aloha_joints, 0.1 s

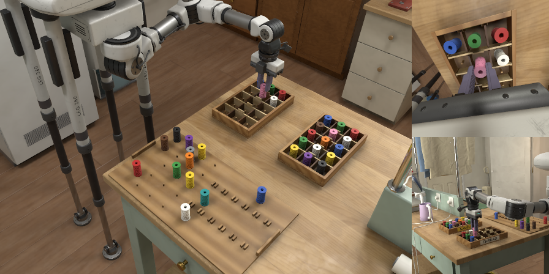R joints -102 97 82 104 81 96 87, 556 372 986, -1 0 -100, 100 0 -1, 23. Torso joints 641. Base. Camera 1236 -663 1874, -50 53 -69, 73 69 1
[-1.785, 1.687, 1.435, 1.821, 1.420, 1.678, 1.515, 0.21, 0.641, 0.000, 0.000, 0.000]

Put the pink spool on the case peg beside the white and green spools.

[-1.788, 1.668, 1.459, 1.831, 1.445, 1.658, 1.513, 0.00, 0.641, 0.000, 0.000, 0.000]
